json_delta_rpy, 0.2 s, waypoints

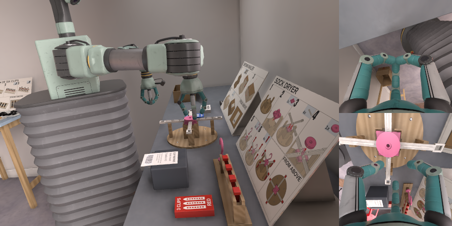R 457 -174 131, 1 0 -100, 65 -76 1, 60, tips 0 -37 147, 32 19 147, -34 20 147. L 347 181 108, 0 -1 -100, -16 -99 0, 0, tips 0 8 133, 7 -3 133, -7 -3 134. Base. Camera 138 -1005 431, 24 92 -31, 95 -29 -12

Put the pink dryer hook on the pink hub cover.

{"right": {"position": {"x": -0.2, "y": -87.6, "z": 7.7}, "rotation": {"roll": 0.3, "pitch": 0.4, "yaw": -18.0}, "grip": 0.38, "thumb": {"thumb_x": 0.0, "thumb_y": 1.0, "thumb_z": 0.0}, "index": {"index_x": 0.0, "index_y": -1.0, "index_z": 0.0}, "middle": {"middle_x": 2.0, "middle_y": -1.0, "middle_z": 0.0}}, "left": {"position": {"x": -0.1, "y": -0.9, "z": 0.2}, "rotation": {"roll": 0.1, "pitch": 0.0, "yaw": 0.0}, "thumb": {"thumb_x": 0.0, "thumb_y": -2.8, "thumb_z": -1.7}, "index": {"index_x": -4.7, "index_y": 2.7, "index_z": -3.2}, "middle": {"middle_x": 4.8, "middle_y": 1.5, "middle_z": -2.7}}, "base": {"forward": 0.0, "left": 0.1, "turn_left": 0.0}}
